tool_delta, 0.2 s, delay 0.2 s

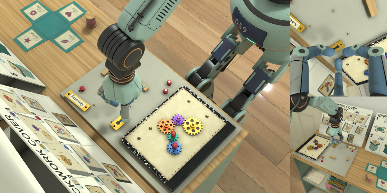R -33 852 476, -1 100 0, 94 1 -34, 20, tips 0 -18 132, 16 9 132, -16 9 132. Camera 1713, 3 86 51, 100 -3 0

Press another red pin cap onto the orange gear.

R526410501501500500501t500500500i500500500m500500500
